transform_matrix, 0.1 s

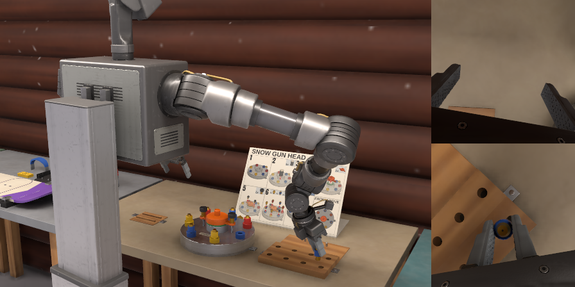R 425 -453 77, 38 -19 -91, -46 -89 0, 23. L 548 260 174, 47 0 -88, 0 -100 0, 110. Base. Camera -961 -1136 788, 76 60 -23, 62 -79 -1
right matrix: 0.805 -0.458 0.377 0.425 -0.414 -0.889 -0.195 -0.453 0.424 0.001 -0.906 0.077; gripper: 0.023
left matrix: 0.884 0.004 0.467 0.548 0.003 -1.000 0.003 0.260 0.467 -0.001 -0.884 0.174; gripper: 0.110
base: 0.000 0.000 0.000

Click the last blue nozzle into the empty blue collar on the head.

right matrix: 0.852 -0.341 0.397 0.423 -0.307 -0.940 -0.149 -0.408 0.424 0.005 -0.906 0.101; gripper: 0.012
left matrix: 0.884 0.004 0.467 0.548 0.003 -1.000 0.003 0.261 0.467 -0.001 -0.884 0.174
